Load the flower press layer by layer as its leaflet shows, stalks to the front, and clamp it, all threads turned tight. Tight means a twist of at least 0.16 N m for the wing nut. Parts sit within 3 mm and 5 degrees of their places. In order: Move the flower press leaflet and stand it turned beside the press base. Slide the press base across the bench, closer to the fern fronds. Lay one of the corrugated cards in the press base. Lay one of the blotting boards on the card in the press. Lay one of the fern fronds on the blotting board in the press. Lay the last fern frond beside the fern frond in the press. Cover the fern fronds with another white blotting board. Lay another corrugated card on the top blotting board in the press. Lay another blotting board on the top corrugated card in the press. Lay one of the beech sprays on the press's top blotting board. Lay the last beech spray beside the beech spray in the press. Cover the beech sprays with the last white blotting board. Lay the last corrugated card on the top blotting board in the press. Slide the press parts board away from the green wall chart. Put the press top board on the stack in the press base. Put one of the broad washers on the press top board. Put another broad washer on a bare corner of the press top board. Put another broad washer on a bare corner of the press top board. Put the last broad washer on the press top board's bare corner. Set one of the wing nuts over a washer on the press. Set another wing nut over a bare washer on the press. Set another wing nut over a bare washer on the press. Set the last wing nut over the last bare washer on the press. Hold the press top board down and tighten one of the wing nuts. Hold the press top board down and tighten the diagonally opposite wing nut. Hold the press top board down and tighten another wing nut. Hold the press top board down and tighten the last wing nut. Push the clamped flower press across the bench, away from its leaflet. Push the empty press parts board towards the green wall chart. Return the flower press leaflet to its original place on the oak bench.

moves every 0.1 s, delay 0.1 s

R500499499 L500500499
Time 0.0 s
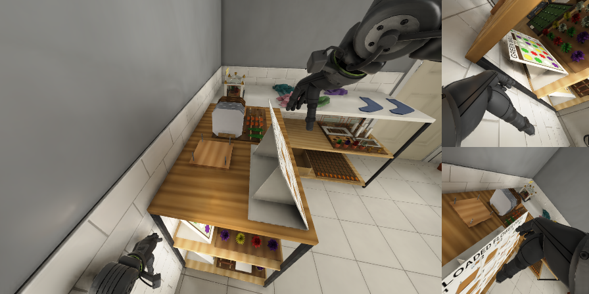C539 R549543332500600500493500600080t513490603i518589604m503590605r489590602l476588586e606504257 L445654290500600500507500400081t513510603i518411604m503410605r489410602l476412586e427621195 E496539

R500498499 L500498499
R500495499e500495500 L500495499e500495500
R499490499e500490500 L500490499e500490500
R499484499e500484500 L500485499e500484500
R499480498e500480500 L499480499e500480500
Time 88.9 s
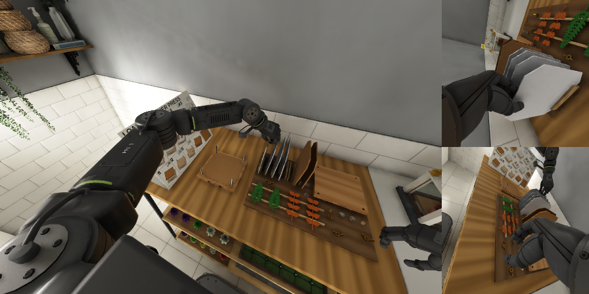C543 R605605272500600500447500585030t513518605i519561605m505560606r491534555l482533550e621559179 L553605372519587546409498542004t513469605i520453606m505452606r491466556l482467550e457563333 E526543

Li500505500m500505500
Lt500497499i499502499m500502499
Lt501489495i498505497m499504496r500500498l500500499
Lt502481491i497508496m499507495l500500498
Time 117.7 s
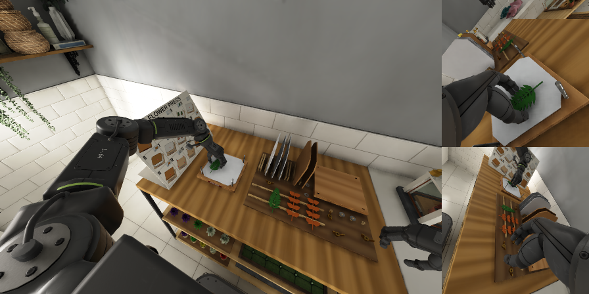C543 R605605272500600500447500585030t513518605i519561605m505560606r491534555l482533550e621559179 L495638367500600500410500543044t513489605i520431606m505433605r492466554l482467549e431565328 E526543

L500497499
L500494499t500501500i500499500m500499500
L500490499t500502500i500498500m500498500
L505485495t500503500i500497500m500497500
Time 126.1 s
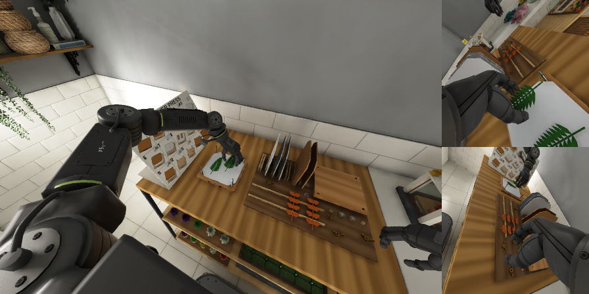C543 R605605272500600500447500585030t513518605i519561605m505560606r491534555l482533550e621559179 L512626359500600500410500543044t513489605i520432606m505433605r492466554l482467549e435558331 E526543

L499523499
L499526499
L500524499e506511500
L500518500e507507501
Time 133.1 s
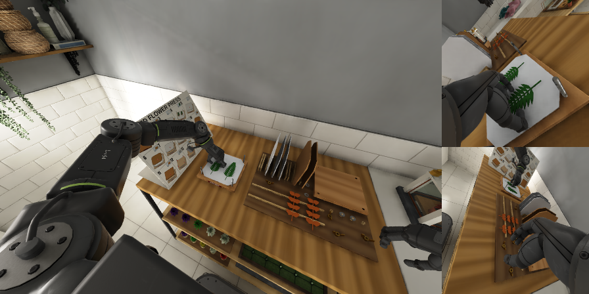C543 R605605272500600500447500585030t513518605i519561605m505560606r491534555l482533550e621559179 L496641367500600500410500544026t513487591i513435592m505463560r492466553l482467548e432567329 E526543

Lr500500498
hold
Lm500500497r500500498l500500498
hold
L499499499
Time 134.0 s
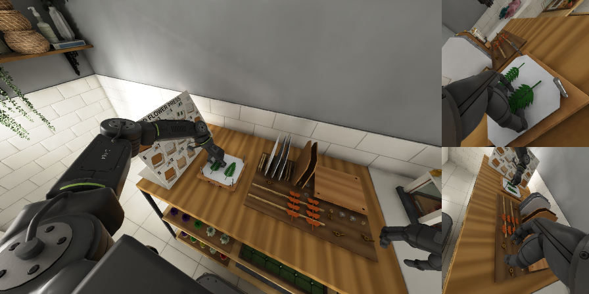C543 R605605272500600500447500585030t513518605i519561605m505560606r491534555l482533550e621559179 L496640367500600500410500544026t513487591i513435592m505463554r492466549l482466544e432566329 E526543

L499491500
L499493500500499500500
hold
hold
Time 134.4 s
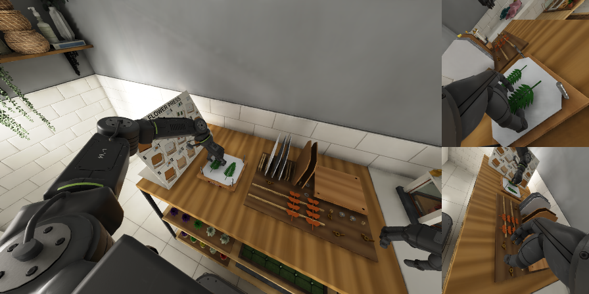C543 R605605272500600500447500585030t513518605i519561605m505560606r491534555l482533550e621559179 L496638367500600500410500543026t513487591i513435592m505462552r491465547l482465543e431565328 E526543

Lr500499499
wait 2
L498502500
L498505500500499500500
L498507499
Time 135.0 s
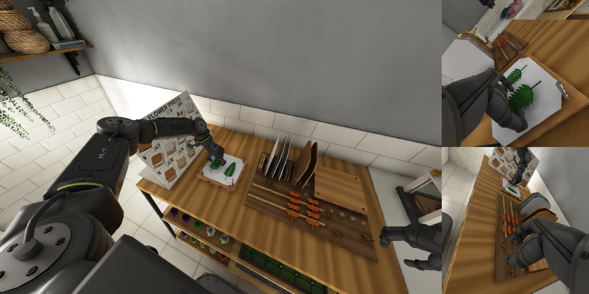C543 R605605272500600500447500585030t513518605i519561605m505560606r491534555l482533550e621559179 L495639367500600500410500543026t513487591i513435592m505462552r491464547l482465543e431566328 E526543

L499507499
hold
L499502499
hold
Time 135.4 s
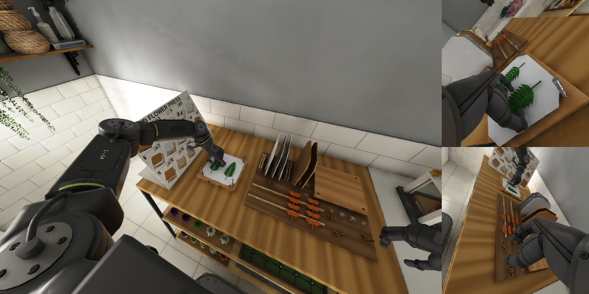C543 R605605272500600500447500585030t513518605i519561605m505560606r491534555l482533550e621559179 L495641367500600500409500542026t513487591i513435592m505462552r491464547l482465543e431567328 E526543

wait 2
L500498500t500497499i500504499
L500496500t501500500i500501500
L500492499t499501500i500499500
L499488499t500502500i500498500
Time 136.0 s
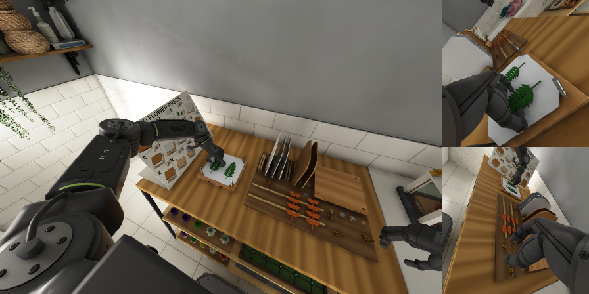C543 R605605272500600500447500585030t513518605i519561605m505560606r491534555l482533550e621559179 L495640367500600500409500542026t513487591i513435592m505462552r491464547l482465543e431566328 E526543

L499483499t499503500i500497500e498489501
L499480499t500504501i499495501m500501504r500500503l501502502
L499485499m500501505r500501503l500501502
L500492499m500500505r500502506l500501505
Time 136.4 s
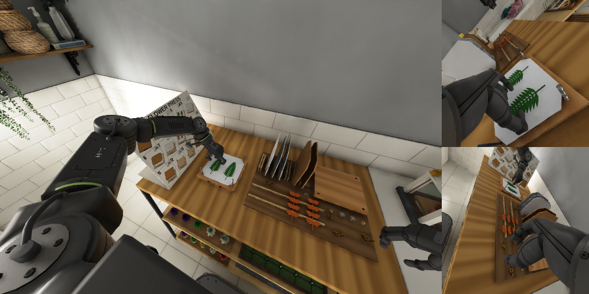C543 R605605272500600500447500585030t513518605i519561605m505560606r491534555l482533550e621559179 L495634367500600500409500542032t512491592i513431592m505463554r491465548l482466544e430563328 E526543

Li500499500m500500505r500500504l500501504
Lm500500505r500500503l500500503
Lm500501504r500500502
L499499499l500500501
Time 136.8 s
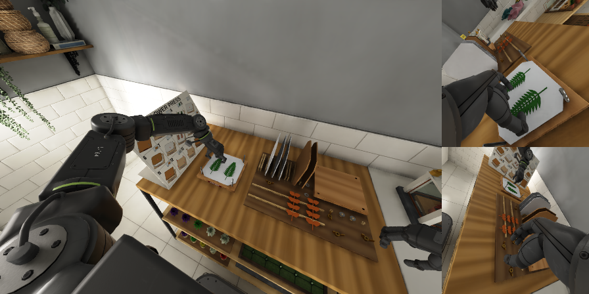C543 R605605272500600500447500585030t513518605i519561605m505560606r491534555l482533550e621559179 L495633367500600500409500542033t513492592i512429593m505463561r492465553l482467548e430562328 E526543

Lt501501503i501498504m500500504
Lt502506509i502492510m499496519r500500501
Lt502512511i504485511m499478536l501500501
Lt499516508i504487507m500457538r500500501
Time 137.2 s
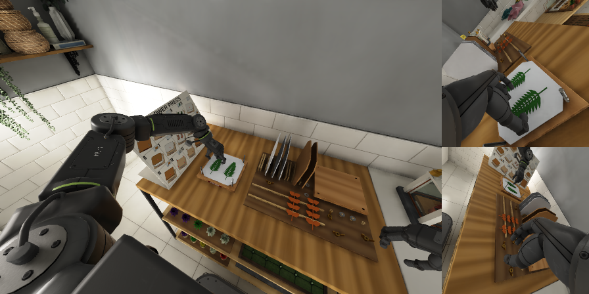C543 R605605272500600500447500585030t513518605i519561605m505560606r491534555l482533550e621559179 L495633367500600500409500542046t514498600i514420602m504460582r492466555l482467549e430562328 E526543

Lt500511503i505492502m501456523
Lt499505500i504497500m501467507
Lt499503499m501483500
hold
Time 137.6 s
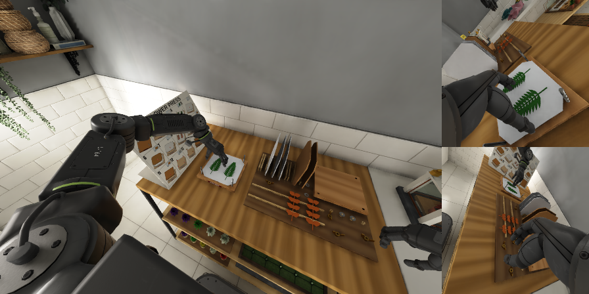C543 R605605272500600500447500585030t513518605i519561605m505560606r491534555l482533550e621559179 L495633367500600500409500542081t513509603i520411604m505413605r492466555l482467550e429562328 E526543

Lm500497500
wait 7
Le498507498
Le497514497
Le497519496
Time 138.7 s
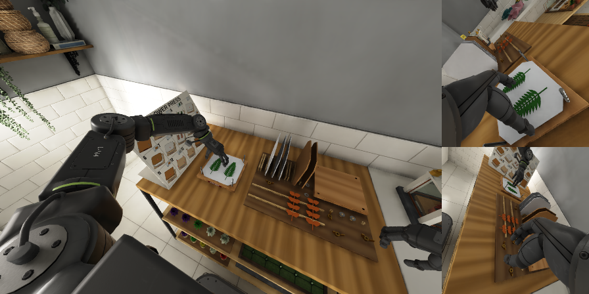C543 R605605272500600500447500585030t513518605i519561605m505560606r491534555l482533550e621559179 L495633367500600500409500542081t512511603i520411604m505410605r492466555l482467550e429564328 E526543

Le498521496
Le499521496
hold
hold
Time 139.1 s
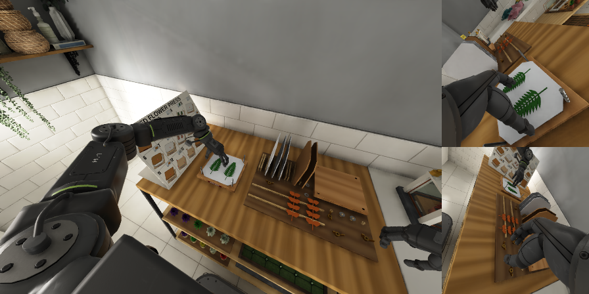C543 R605605272500600500447500585030t513518605i519561605m505560606r491534555l482533550e621559179 L495633367500600500409500542081t512511603i520411604m505410605r492466555l482467550e428571326 E526543

hold
hold
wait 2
L506492499502500499500t500493502i500505501m500502500
L514482499504500498500t500487502i500512501m500508500
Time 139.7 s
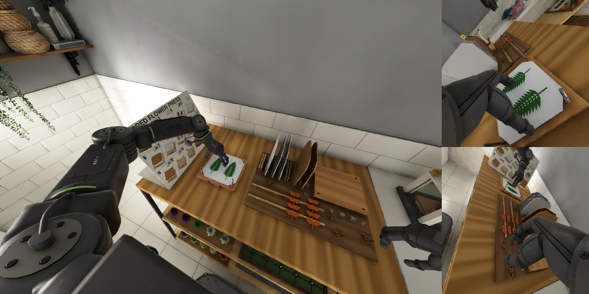C543 R605605272500600500447500585030t513518605i519561605m505560606r491534555l482533550e621559179 L495633367500600500409500542081t512511603i520411604m505410605r492466555l482467550e428571326 E526543

L527466499506500497500t500483501i500515501m500512500
L539453498508500496500i500513500m500512500
L548443499510500496500t500490500i500512500m500512500
L552439498511500495500t500489500i500512500m500512500
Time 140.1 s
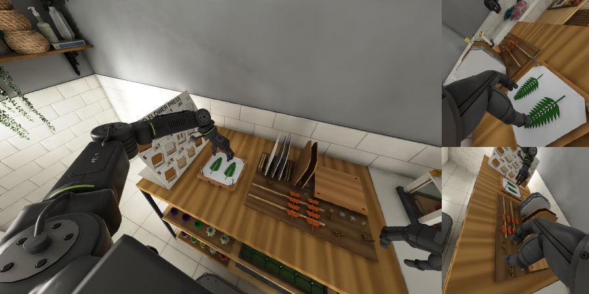C543 R605605272500600500447500585030t513518605i519561605m505560606r491534555l482533550e621559179 L506620367503600508409500542056t512494604i520428605m505423605r492466555l482467550e431566328 E526543

L555441498512500495500t500486500i500512500m500512500e527475511
L557447498513500494500t500487500i500512500m500512500
L563460498514501494500t500490500i500505500m500512500
L569474498515501493500t500497500i500505500m500510500
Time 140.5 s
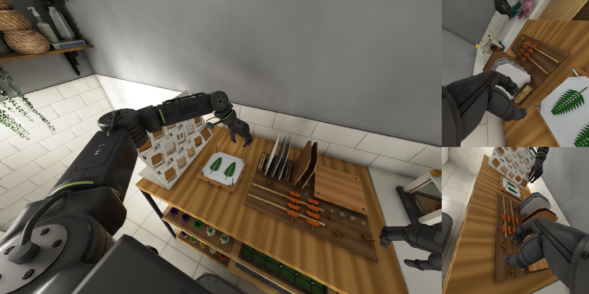C543 R605605272500600500447500585030t513518605i519561605m505560606r491534555l482533550e621559179 L527600368509597523409498542027t512479605i520443605m505438605r492466555l482467550e441558332 E526543

L573488498516500493500t500497500i500503500m500505500
L571497498516500492500i500502500m500501500e551499503
L558501498513500493500t501493498i500503499m500502499r500500499l500500499e542500500
L540502499510500495500t500498500i500501500m500501500r500501500l500501500e531499499
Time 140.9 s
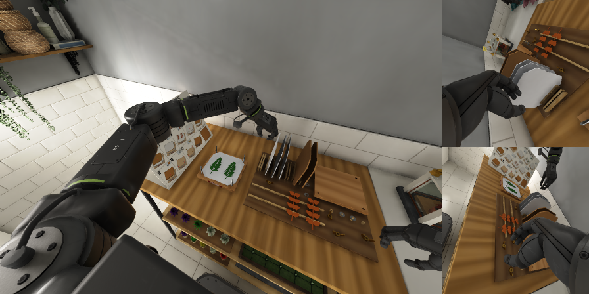C543 R605605272500600500447500585030t513518605i519561605m505560606r491534555l482533550e621559179 L552596368516590540409498542018t512476605i520446605m505445605r492466555l482467550e459557333 E526543

L521501499506500497500t500501500e519502499
Lr500500501l500500501e507503499
hold
hold
